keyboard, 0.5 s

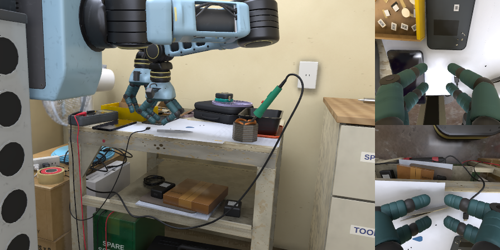R -74 193 956, 2 100 8, -96 -1 27, 17, tips 19 -17 109, 19 16 110, -19 16 109, -19 -17 109. L -149 163 1077, -3 100 -7, 93 0 -36, 31, tips 19 23 131, 19 -23 131, -19 -23 132, -19 23 131. Base. Camera 841, 1 19 98, 100 -3 0

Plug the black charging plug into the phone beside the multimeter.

R> a21 f5 s11 i1 e1 l1 L> d12 f7 s9 i1 q3 l1 x12 thumb 0 -6 -1 index 0 7 0 middle 0 7 0 ring 0 -6 0
